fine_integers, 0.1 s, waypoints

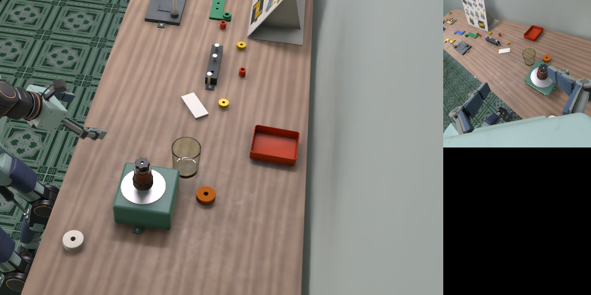R 418 -118 1241, 54 50 -67, 66 -75 -3, 138. Base. Camera 701 -1167 2388, 4 65 -76, 100 2 7
41786,-11760,124104,-24608,-9024,-10660,13800,0,0,0

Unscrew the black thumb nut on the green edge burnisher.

41730,-11808,124108,-24603,-9018,-10664,13800,3295,2812,0
